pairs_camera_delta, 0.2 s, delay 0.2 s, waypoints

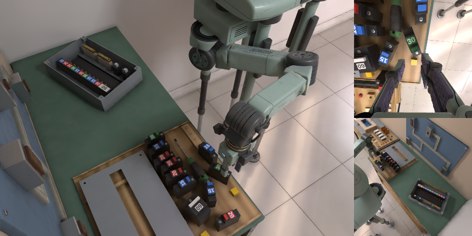R 160 150 873, 1 60 80, 81 -48 34, 33. Base. Camera 923, -1 -60 -80

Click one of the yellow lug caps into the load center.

position x=+24 y=+32 z=-7 rotation rx=-0.4 ry=+2.7 rz=+3.6 | base forward=+0 left=-1 turn_left=+0.0
